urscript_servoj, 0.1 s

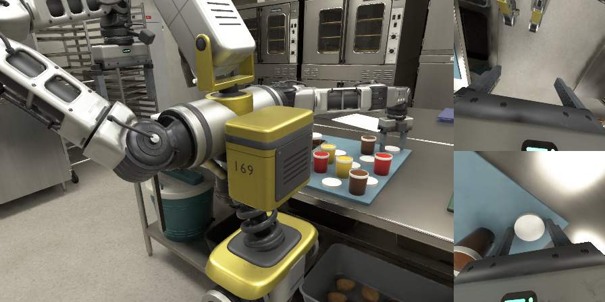R joints 95 126 -103 37 -84 82 -47, -124 -759 26, 0 0 -100, -67 -74 0, 67. L joints 145 38 -94 114 -37 99 -100, 256 113 347, 0 0 -100, 0 100 0, 110. Torso joints 428. Base. Camera -385 469 465, 64 -68 -36, -74 -67 -6
servoj([1.6565, 2.2036, -1.8055, 0.6513, -1.4697, 1.4320, -0.8136]) # right
rq_move(99) # right
servoj([2.5357, 0.6596, -1.6338, 1.9940, -0.6543, 1.7278, -1.7523]) # left
rq_move(0) # left
set_torso([0.428])
set_base([0.000, 0.000, 0.0000])

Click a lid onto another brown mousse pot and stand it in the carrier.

servoj([1.6568, 2.2030, -1.8059, 0.6503, -1.4695, 1.4320, -0.8141]) # right
rq_move(192) # right
